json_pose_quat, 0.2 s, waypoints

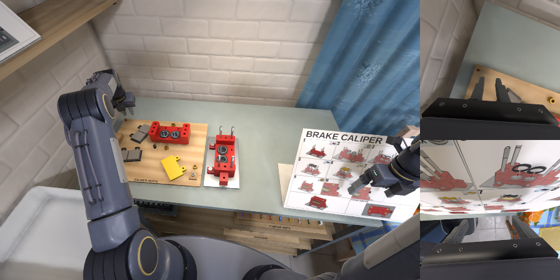R 382 -418 962, 0 0 -100, 12 -99 0, 100. L 621 533 901, 25 11 -96, 37 -93 -1, 24. Base. Head 12 50. Camera 48 16 1501, 62 13 -77, 20 -98 0
{"right": {"position": [0.382, -0.418, 0.962], "rotation": [0.002, 0.998, 0.060, 0.001], "gripper": 0.100}, "left": {"position": [0.621, 0.533, 0.901], "rotation": [0.033, -0.973, -0.185, -0.135], "gripper": 0.024}, "base": [0.000, 0.000, 0.000], "head": [0.203, 0.878]}

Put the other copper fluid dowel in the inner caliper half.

{"left": {"position": [0.626, 0.569, 0.887], "rotation": [0.035, -0.962, -0.232, -0.141]}}
